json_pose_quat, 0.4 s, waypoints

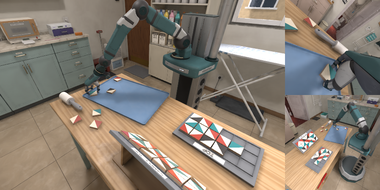R 658 -221 22, -3 -11 -99, 98 -21 0, 29, tips 15 16 125, 15 77 126, 6 44 72. Base. Camera 853 616 554, -48 -66 -58, -80 60 -1
{"arm": {"position": [0.658, -0.221, 0.022], "rotation": [0.036, 0.777, 0.627, -0.046], "gripper": 0.029, "thumb": [0.015, 0.016, 0.125], "index": [0.015, 0.077, 0.126], "middle": [0.006, 0.044, 0.072]}, "base": [0.000, 0.000, 0.000]}

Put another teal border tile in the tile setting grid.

{"arm": {"position": [0.657, -0.219, 0.021], "rotation": [0.141, 0.654, 0.733, -0.125], "gripper": 0.027, "thumb": [0.015, 0.018, 0.124], "index": [0.015, 0.076, 0.126], "middle": [0.006, 0.044, 0.073]}}
